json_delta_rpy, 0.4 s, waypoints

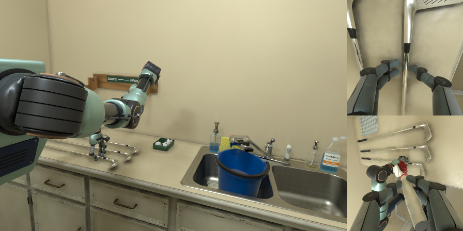R 679 -21 306, 6 55 -83, 9 -83 -55, 6, tips 0 -14 145, 12 10 146, -12 9 146. L 688 164 20, 14 0 -99, -99 0 -14, 24, tips 0 21 145, 12 -20 147, -12 -21 147. Base. Camera -201 -551 510, 93 30 -21, 32 -95 6

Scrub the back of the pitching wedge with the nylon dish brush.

{"right": {"position": {"x": 0.5, "y": -1.7, "z": -1.4}, "rotation": {"roll": 0.1, "pitch": -0.4, "yaw": -1.0}, "grip": 0.00, "thumb": {"thumb_x": 0.0, "thumb_y": 22.8, "thumb_z": -11.7}, "index": {"index_x": 0.0, "index_y": -22.6, "index_z": -11.8}, "middle": {"middle_x": 0.0, "middle_y": -17.5, "middle_z": -8.7}}, "left": {"position": {"x": 0.4, "y": -0.2, "z": -2.5}, "grip": 0.13, "thumb": {"thumb_x": 0.0, "thumb_y": -4.0, "thumb_z": -0.1}, "index": {"index_x": 0.0, "index_y": 4.5, "index_z": 0.0}, "middle": {"middle_x": 0.0, "middle_y": 5.5, "middle_z": 0.0}}}
